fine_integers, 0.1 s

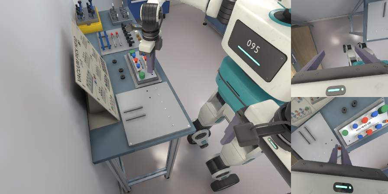R 385 -251 106, 1 1 -100, -64 -77 -1, 13. L 340 275 249, 0 0 -100, 0 -100 0, 128. Base. Camera 568 323 653, -16 -60 -78, -95 30 -4
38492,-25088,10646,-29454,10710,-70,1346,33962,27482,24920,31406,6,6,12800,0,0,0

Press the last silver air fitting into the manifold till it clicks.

36839,-29092,9428,-29523,10742,-17,39,33943,27453,24923,31411,7,13,12800,14,-3,2
